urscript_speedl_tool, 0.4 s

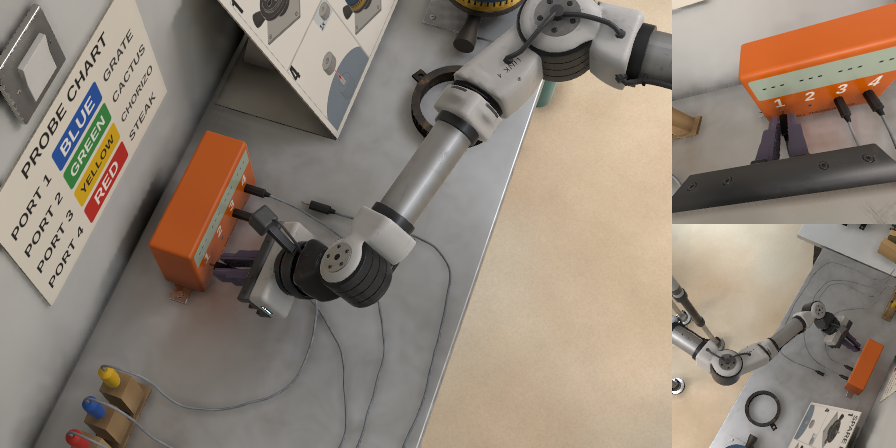R -194 1150 523, -75 58 30, 37 -1 93, 12. Camera 1196, -4 89 45, 100 5 0

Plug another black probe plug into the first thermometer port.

speedl(in_tool([0.015, 0.000, 0.021, 0.00, -0.01, 0.00]), a=5)
rq_move(255)
